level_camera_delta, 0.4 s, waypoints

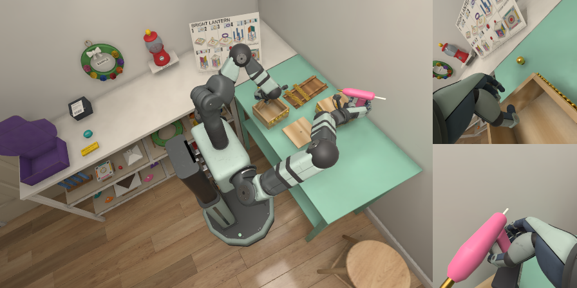R 435 935 652, 39 33 86, 91 0 -42, 45, tips 12 9 105, 18 66 105, 3 66 106, -11 67 103. L 35 1104 848, 0 100 0, 62 0 -79, 20, tips 13 -17 91, 14 -62 92, 6 -36 62, -8 -34 55. Base. Camera 1173, -18 86 47, 98 20 0

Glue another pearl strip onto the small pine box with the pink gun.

R499499499500500500485t501510500i500495499m500496499r500499500 L563469516500555500501t501500500i500500500m500500500r500500500 B500500500
